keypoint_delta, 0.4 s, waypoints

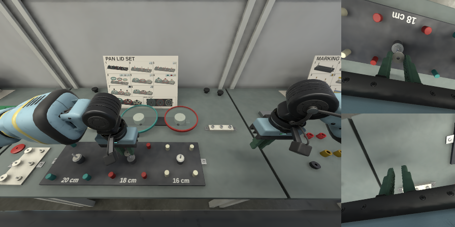R 310 370 201, 0 100 0, -100 0 1, 16. L -162 402 192, -1 100 -1, -100 -1 1, 25. Base. Head 0 46. Camera 496, 0 72 70, 100 0 0

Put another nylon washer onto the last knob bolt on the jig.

R499499500 L501507500526500500476500500 B500500500
